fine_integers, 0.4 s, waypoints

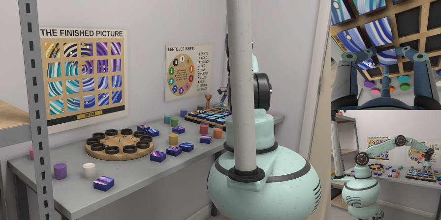R 232 -624 893, 0 2 -100, 52 -85 -2, 49, tips 0 -33 146, 28 16 146, -28 16 146. Base. Camera -272 890 1297, 50 -83 -25, -85 -52 2
23157,-62436,89314,-30062,-8473,-52,4880,0,-3269,14628,2821,1602,14637,-2800,1565,14631,0,0,0

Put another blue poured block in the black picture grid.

23132,-62409,89666,-30069,-8474,-52,5398,0,-3533,14618,3047,1717,14635,-3074,1729,14636,3,-1,0
